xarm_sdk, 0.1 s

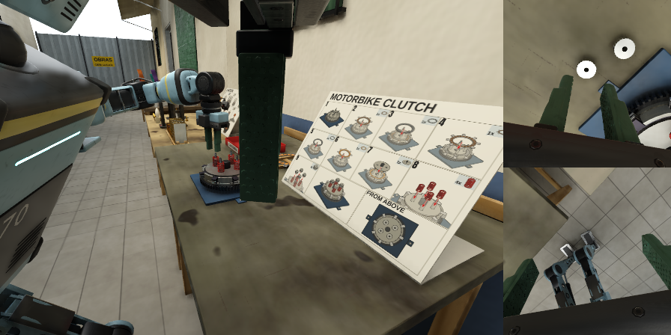R 398 -338 253, 0 0 -100, -35 -94 0, 110. L 433 401 72, 0 0 -100, 61 -79 0, 31. Base. Camera 389 -398 307, 21 91 -36, 98 -22 1
right.set_servo_cartesian([398.2, -338.0, 253.0, 180.0, 0.0, -20.7])
right.set_gripper_position(850)
left.set_servo_cartesian([433.1, 400.6, 72.4, -180.0, 0.1, 37.9])
left.set_gripper_position(236)
base.move(0.0, 0.0, 0.0)

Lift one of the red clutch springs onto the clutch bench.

right.set_servo_cartesian([398.1, -338.1, 252.7, 180.0, 0.0, -20.7])
left.set_servo_cartesian([439.2, 383.8, 111.4, -179.6, 0.4, 42.4])
